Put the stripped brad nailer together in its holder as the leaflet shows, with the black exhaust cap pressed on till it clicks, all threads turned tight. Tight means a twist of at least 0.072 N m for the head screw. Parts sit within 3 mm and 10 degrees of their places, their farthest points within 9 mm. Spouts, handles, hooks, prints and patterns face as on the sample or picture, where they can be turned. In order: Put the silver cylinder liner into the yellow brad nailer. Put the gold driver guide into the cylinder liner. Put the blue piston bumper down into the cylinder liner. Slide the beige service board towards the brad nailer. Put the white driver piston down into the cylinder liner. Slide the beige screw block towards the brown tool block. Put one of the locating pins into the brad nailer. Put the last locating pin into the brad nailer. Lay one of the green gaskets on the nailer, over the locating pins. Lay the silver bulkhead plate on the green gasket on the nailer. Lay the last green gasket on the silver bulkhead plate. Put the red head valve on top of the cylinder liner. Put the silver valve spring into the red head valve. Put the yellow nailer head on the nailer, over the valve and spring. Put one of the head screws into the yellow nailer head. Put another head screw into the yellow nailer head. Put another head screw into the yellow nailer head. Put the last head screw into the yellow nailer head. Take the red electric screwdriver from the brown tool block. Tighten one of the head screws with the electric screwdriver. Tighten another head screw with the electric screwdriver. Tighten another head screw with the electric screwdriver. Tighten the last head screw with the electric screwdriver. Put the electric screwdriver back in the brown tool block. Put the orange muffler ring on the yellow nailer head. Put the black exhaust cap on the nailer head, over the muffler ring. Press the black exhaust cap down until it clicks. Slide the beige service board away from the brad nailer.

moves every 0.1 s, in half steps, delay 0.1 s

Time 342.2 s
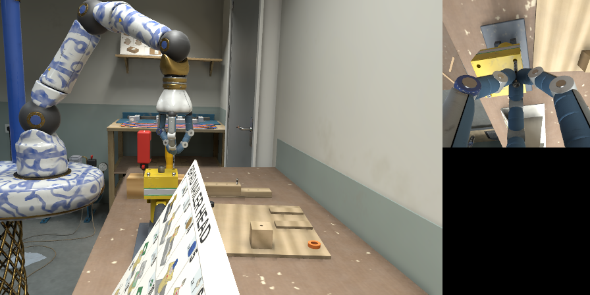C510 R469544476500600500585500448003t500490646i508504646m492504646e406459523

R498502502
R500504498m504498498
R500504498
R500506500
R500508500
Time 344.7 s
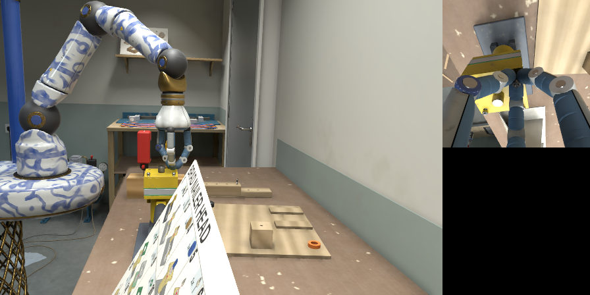C510 R469554477502600495585495448003t500491646i508505646m492504646e407460524

Rt500497500i503501500m498502499
Rt500496500i503502500m497502500
Rt500490500i506503500m493504500
Rt500490500
Rt500491500
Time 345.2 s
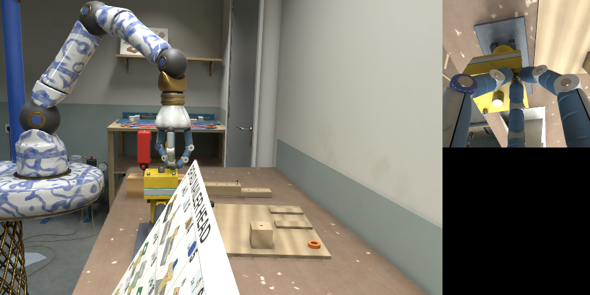C510 R469554476502600495585495448014t500484646i513507646m488507646e407460524

Rt500494500
R500490500i501501500
R500472500t500499500
R511468519t500503500m499500500
R530480553502500502500t500504500
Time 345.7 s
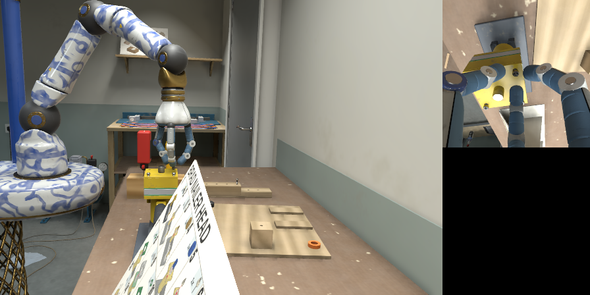C510 R470550478502600495585495448023t500478646i516509646m485509646e406459524

R546500584
R554518599
R555528601502500500500
R555532601
R555534601e534534546
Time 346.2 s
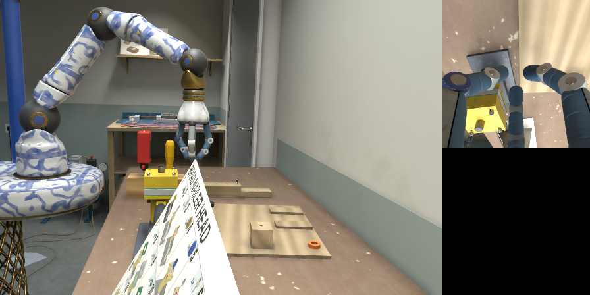C510 R482553499501600496585497448022t500481646i516509646m484509646e410462531

R555534601504500500500e536538546
R555534601
R556534599
R556532599502500498500
R555532601504500498500
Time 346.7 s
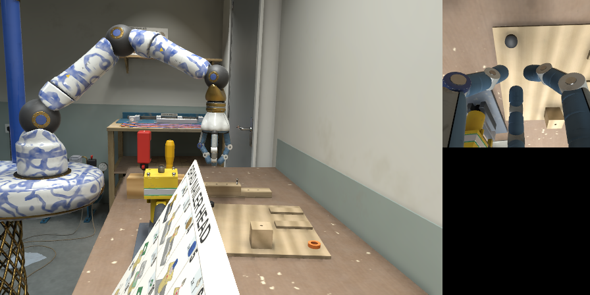C510 R496562525500600497585498448022t500481646i516509646m484509646e420472542

R556536599504500500500
R556538599
R554538597
R550540590504500498500
R539542572
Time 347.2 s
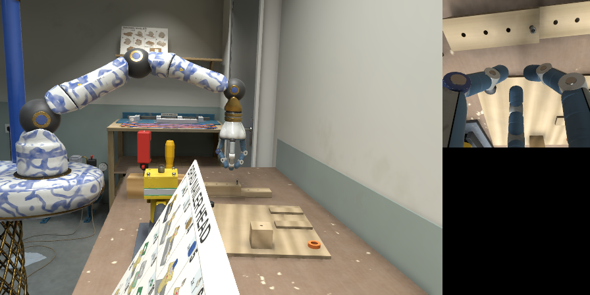C510 R510571551499600498585500447022t500481646i516509646m484509646e430489550

R526540543
R513528521
hold
R502502500
hold
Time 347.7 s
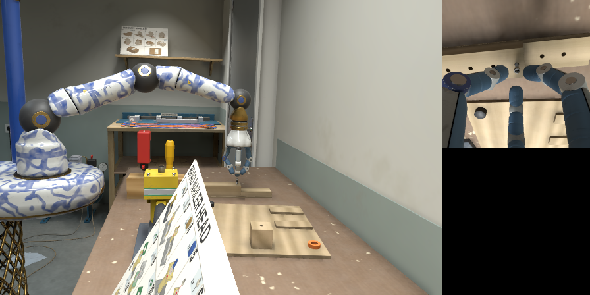C510 R515578559500600500585500447022t500481646i516509646m484509646e436500552

hold
R500514498
R500530500498500500500
R500536500
R500530500
R500518500
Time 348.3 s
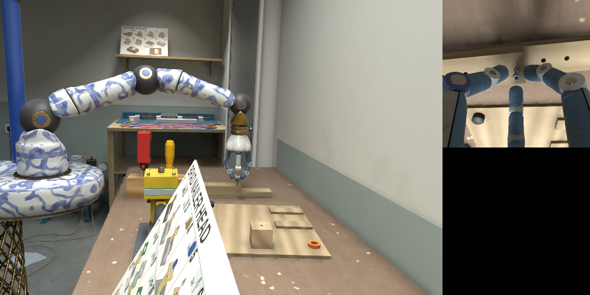C510 R515584559500600499585500447022t500481646i516509646m484509646e437503553

hold
hold
hold
R498500498t500504500i497498500m504498500
hold
Rt500504500i497498500
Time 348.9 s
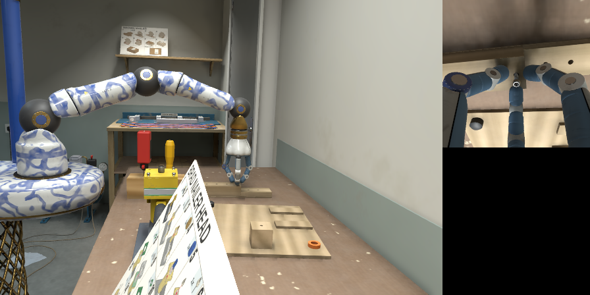C510 R515586559500600499585499447017t500484646i514508646m486508646e437503553

R500500500t500504500i496498500m504498500
Rt500504500m504498500
Rt500504500i496498500
Rt500501500i498499499m502499499
R500498500t500503499i495497498m505497498
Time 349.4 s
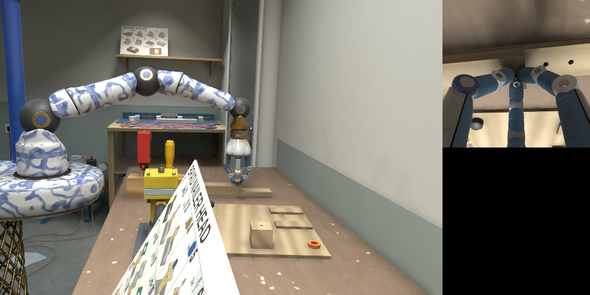C510 R515586559500600499585500447007t500489646i510506646m491506646e437503553

R500490500t500500501i499500500m501499500
R500478500t500503498i496498498m504498498
R500464500t500502499
R500456498t500503498
R500460498m503498499
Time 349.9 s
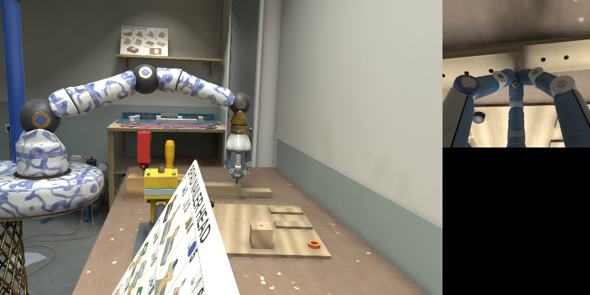C510 R515581559500600499585499447002t500490645i508504645m493504645e436501553

R500464498
R496466498
R492462490t500502500
R475458467e474454501
R457456440500502500500
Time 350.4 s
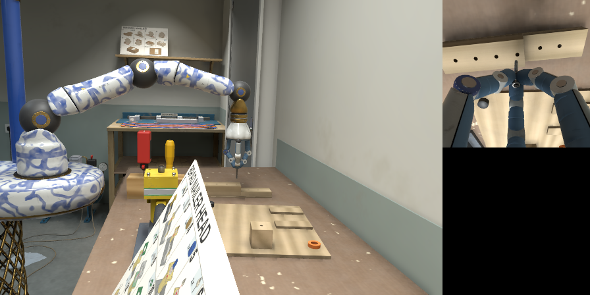C510 R514571557500600499585499447001t500490646i508504645m493504645e434497551

R444456421t500502499
R438460411500504500500
R436464407
R436466407500504502500
R436466407
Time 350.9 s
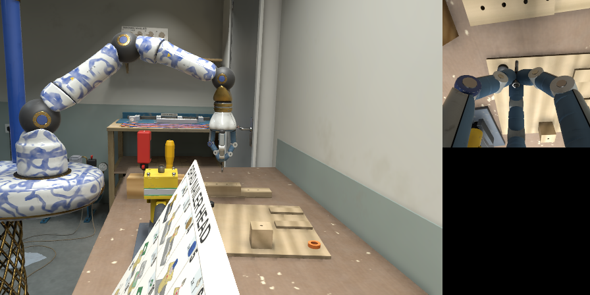C510 R499561536501600500584499446001t500491646i508504645m493504645e422477547

R436466407498504502500
R434466409
R434468407500504502500
R436468407
R436468405500504502500e459468466
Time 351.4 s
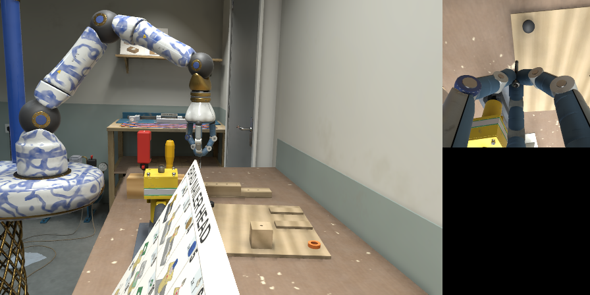C510 R482553513501600501582500443001t500491646i508504645m493504645e410463537

R436466409
R436466409498504502500
R434468407
R434472407
R438476411500502502500
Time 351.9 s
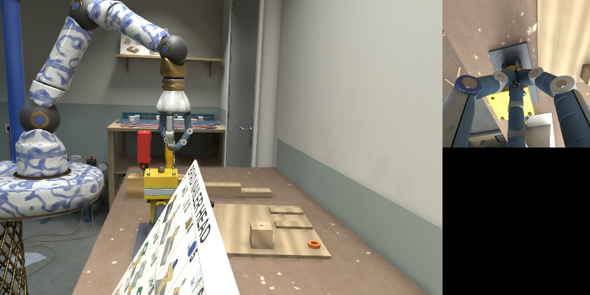C510 R463544487501600500581500441001t500491646i508504645m493504645e397454525

R446484419
R459500440
R476512465
R491512488
hold
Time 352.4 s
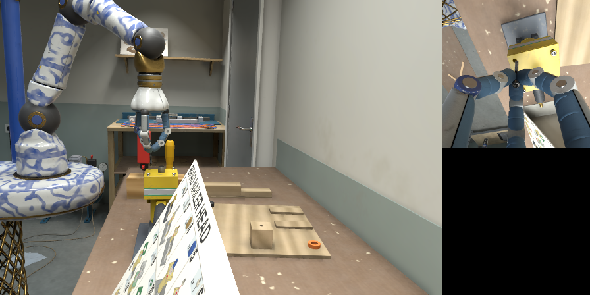C510 R454544474500600501580500440001t500491646i508504645m493504645e394453521

hold
hold
hold
R500502502494500502500
R500504504492500504500
R500506504494500504500
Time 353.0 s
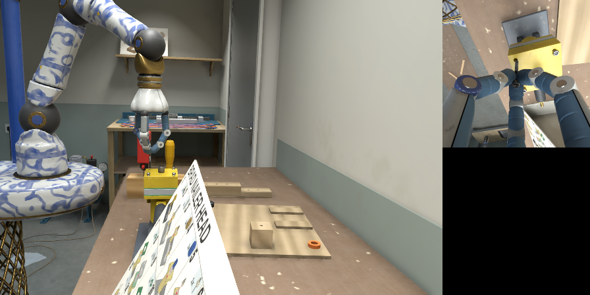C510 R454544474499600498580500441001t500491646i508504645m493504645e394453521

R500506502i498498500
R500504498
R498504498
R500506500
R500508500
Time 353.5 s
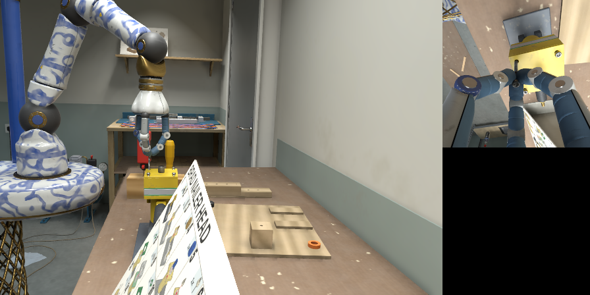C510 R454546474498600497580500440001t500491646i508504646m493504645e395453522

hold
hold
hold
R500510500500500496500
R500520500500500494500
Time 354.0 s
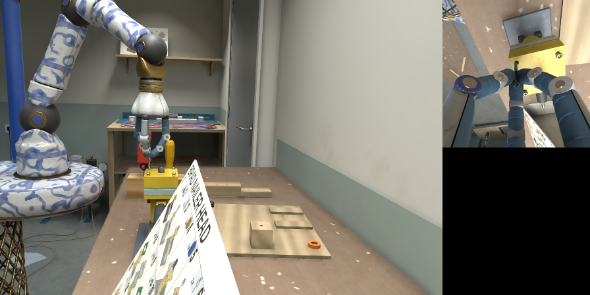C510 R454547474498600497580499440001t500491646i508504646m493504645e395454522

R498526500
R500526500500500498500
R500526500
R500520498
R500510498
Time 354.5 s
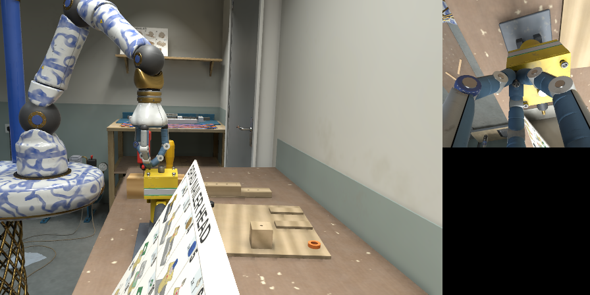C510 R454553474501600497580497440001t500491646i508504646m493504645e397454522

hold
hold
Ri498499499m502499499
Rt500501500i499500500m501500500
Rt500499500i501500500m499500500
Rt500498500i501501500m499501500
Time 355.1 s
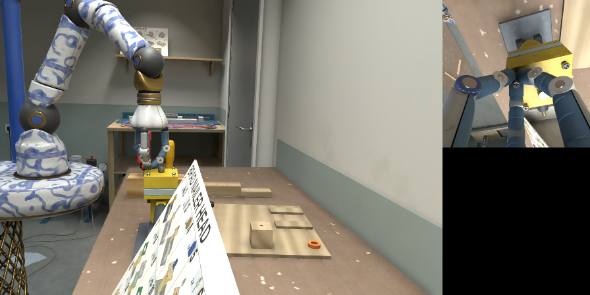C510 R454554474501600497580497440002t500490646i508504646m493504646e398454522

Rt500498500i502501500m498501500
Rt500497500i503501500m498501500
Rt500494500i506503500m494503500
Ri506503500m494504500
hold
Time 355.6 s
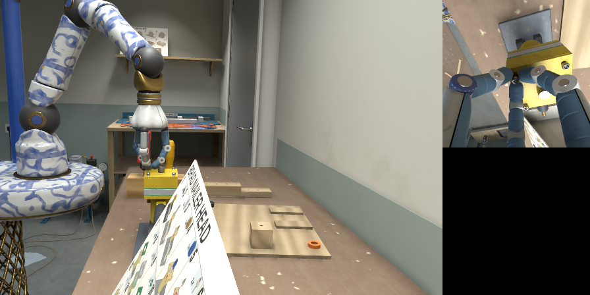C510 R454554474501600497580497440011t500485646i512506646m489506646e398454522

Ri502502501m496502501
Rm498501501
R500492500t500499501
R500480500
R498468500
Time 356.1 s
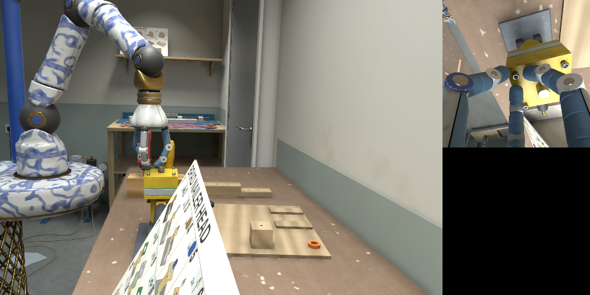C510 R454553474501600497580497440019t500482647i515509647m485509647e397454522

R500460500
R500462500
R500472500
R500486500
hold
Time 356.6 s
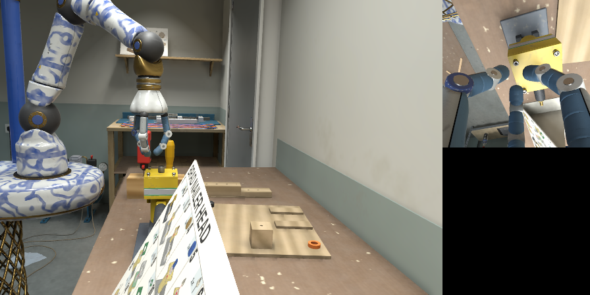C510 R454545474501600497580497440020t500482647i515509647m485509647e393453521

hold
hold
hold
R500500502
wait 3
B499498500
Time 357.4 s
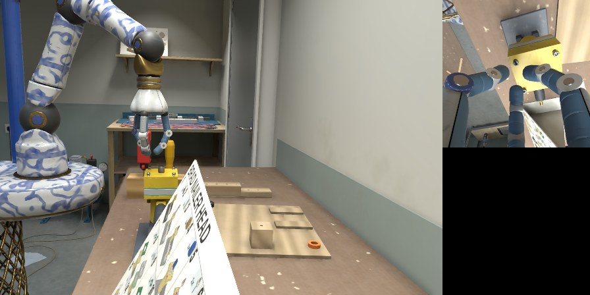C510 R454545474501600497580497440020t500482647i515509647m485509647e393453521

B495494500
B490487500
B485480500
B480473500
B476469500
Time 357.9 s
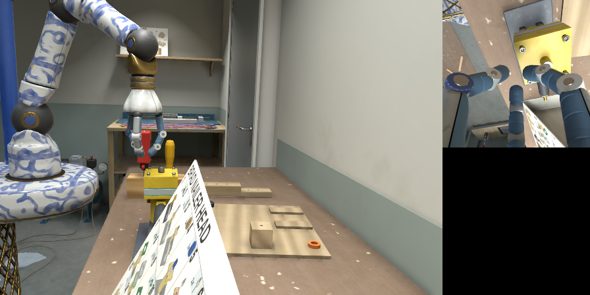C510 R451545468501600497580497440020t500482647i515509647m485509647e390453516

B473466499
B472463499
B472462500
B472463500
B474466500
